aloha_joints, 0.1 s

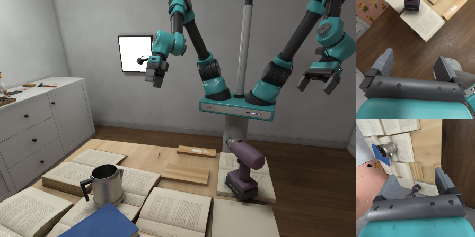R joints -7 22 112 -56 25 -49, 669 -265 348, 52 -1 -86, -85 -13 -51, 82. L joints 10 7 117 25 24 99, 522 355 343, 57 -36 -74, -66 -74 -15, 94. Camera 1442 225 572, -82 -40 -40, -43 90 -2
[0.167, 0.127, 2.041, 0.440, 0.424, 1.726, 1.00, -0.119, 0.390, 1.953, -0.981, 0.445, -0.849, 0.87]

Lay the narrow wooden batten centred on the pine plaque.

[0.167, 0.127, 2.040, 0.441, 0.425, 1.725, 1.00, -0.116, 0.447, 1.898, -0.849, 0.500, -0.639, 0.87]
